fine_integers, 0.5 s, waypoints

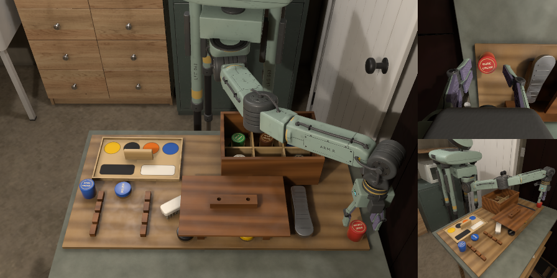R 749 419 87, 0 0 -100, 15 -99 0, 64. Base. Camera 1466 131 1097, -68 -11 -72, -15 99 -1
74926,41876,8709,-31324,-2335,-27,6431,0,0,0

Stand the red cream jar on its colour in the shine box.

74930,41889,5434,-31322,-2334,-19,2431,4,1,0
